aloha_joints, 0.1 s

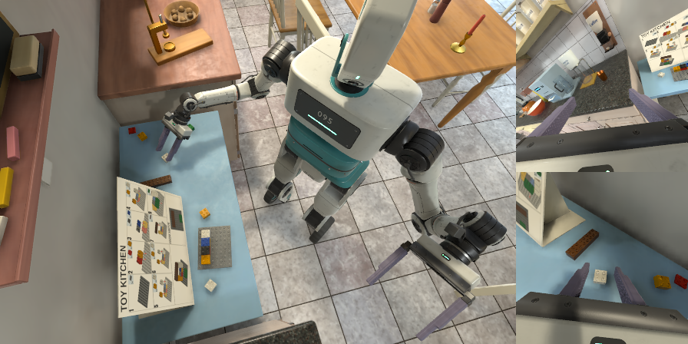R joints -17 26 33 100 -130 56 -27, 438 -520 50, 71 -2 -70, -2 -100 0, 60. L joints -5 33 60 144 -107 89 -30, 397 406 406, 92 -13 -37, -30 -85 -43, 128. Torso joints 393. Base. Camera 626 170 1078, -35 -29 -89, -68 73 3
[-0.091, 0.579, 1.047, 2.506, -1.869, 1.556, -0.527, 1.00, -0.296, 0.447, 0.573, 1.751, -2.271, 0.984, -0.478, 0.47, 0.393, 0.000, 0.000, 0.000]

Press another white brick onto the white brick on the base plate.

[-0.091, 0.580, 1.047, 2.506, -1.869, 1.556, -0.527, 1.00, -0.280, 0.418, 0.564, 1.716, -2.287, 0.960, -0.508, 0.47, 0.392, 0.000, 0.000, 0.000]
